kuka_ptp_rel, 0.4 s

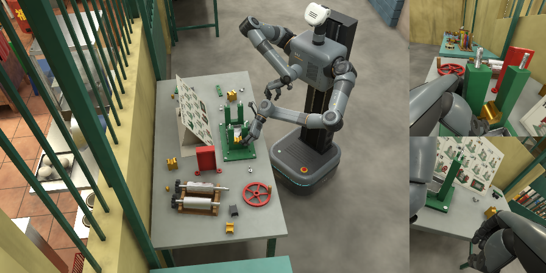R joints 122 39 -104 128 -83 90 -18, 319 -64 118, 1 0 -100, 53 -85 0, 19, tips 17 29 123, 25 64 125, 6 64 124, -14 64 121. L joints 61 42 -80 106 8 -82 160, 652 29 83, 61 -41 -68, -58 -82 -3, 28, tips 18 -24 124, 26 -69 125, 6 -69 124, -14 -43 56. Torso joints 577. Base. Camera 1537 1029 1547, -37 -57 -73, -78 62 -9

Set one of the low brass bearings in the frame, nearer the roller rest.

R: GRIP(19.0)
L: PTP_REL {A1 -0.09, A2 -1.05, A3 1.80, A4 -0.64, A5 2.45, A6 -1.54, A7 -4.05}
L: GRIP(29.4)
L: SET_thumb({thumb_x -0.1, thumb_y 16.0, thumb_z 3.8})
L: SET_index({index_x 1.0, index_y -10.0, index_z 2.0})
L: SET_middle({middle_x 0.0, middle_y -9.3, middle_z 2.4})
